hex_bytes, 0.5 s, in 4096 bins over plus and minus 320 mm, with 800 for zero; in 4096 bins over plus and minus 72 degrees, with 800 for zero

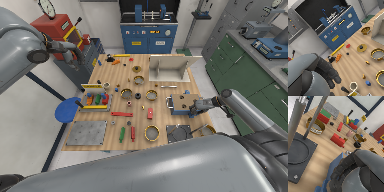R 361 624 275, -1 100 0, -98 -1 19, 21, tips 16 27 124, 25 66 124, 6 64 124, -14 42 57. L -309 302 374, 0 100 1, -6 1 -100, 26, tips 16 -25 124, 25 -68 124, 6 -68 125, -13 -40 67. Base. Head -11 57. Camera 1587, 0 84 55, 100 0 0

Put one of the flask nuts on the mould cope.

7FA7FF7FC8047F7AB1C107FE7BD80D800821806800842813800800800800800800800800800B98800800800800800800800800800800800800800800800800800
